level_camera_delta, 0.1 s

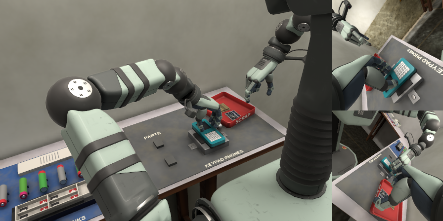R 243 460 707, 1 100 -2, -91 0 -42, 45, tips 13 0 101, 13 78 102, 5 36 62, -8 34 55. L 84 509 643, 0 100 -1, -91 -1 -42, 29, tips 12 -19 104, 18 -60 105, 3 -60 105, -11 -61 102. Base. Camera 569, -5 57 82, 100 8 0

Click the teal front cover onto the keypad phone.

R500500500t500500500i500500500m500500500r500500500 L500506501501499499501t500500500i500500501m500500500r500500500
